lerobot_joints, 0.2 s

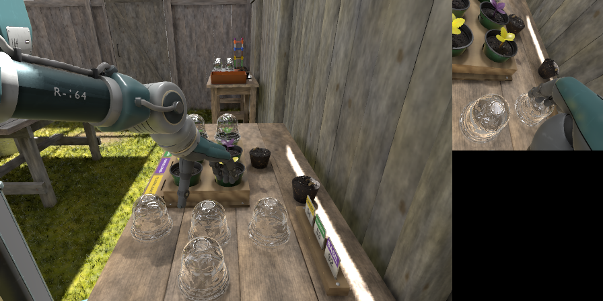R joints 19 81 -49 121 57 -33 16, 418 -256 181, 0 1 -100, 86 51 1, 96, tips 15 -13 123, 21 106 124, 4 106 125, -12 107 121, -27 101 104. Torso joints 853. Base. Camera 312 -680 470, 31 85 -43, 94 -35 -1
{"j1.pos": 19.1, "j2.pos": 81.1, "j3.pos": -48.7, "j4.pos": 120.8, "j5.pos": 56.8, "j6.pos": -33.4, "j7.pos": 15.8, "grip.pos": 100, "thumb_x.pos": 15.0, "thumb_y.pos": -12.8, "thumb_z.pos": 122.8, "index_x.pos": 21.0, "index_y.pos": 105.7, "index_z.pos": 124.2, "middle_x.pos": 4.1, "middle_y.pos": 106.1, "middle_z.pos": 125.0, "ring_x.pos": -12.2, "ring_y.pos": 107.4, "ring_z.pos": 121.2, "little_x.pos": -27.2, "little_y.pos": 101.0, "little_z.pos": 104.0, "t1.pos": 852.7, "forward.pos": 0.0, "left.pos": 0.0, "turn_left.pos": 0.0}

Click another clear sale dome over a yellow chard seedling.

{"j1.pos": 18.3, "j2.pos": 81.8, "j3.pos": -48.9, "j4.pos": 120.6, "j5.pos": 56.5, "j6.pos": -32.1, "j7.pos": 16.2, "grip.pos": 100, "thumb_x.pos": 15.2, "thumb_y.pos": -13.2, "thumb_z.pos": 122.4, "index_x.pos": 21.3, "index_y.pos": 105.8, "index_z.pos": 124.0, "middle_x.pos": 4.1, "middle_y.pos": 105.8, "middle_z.pos": 125.3, "ring_x.pos": -12.3, "ring_y.pos": 107.3, "ring_z.pos": 121.3, "little_x.pos": -28.0, "little_y.pos": 104.2, "little_z.pos": 102.0, "t1.pos": 852.7, "forward.pos": 0.0, "left.pos": -0.1, "turn_left.pos": 0.0}
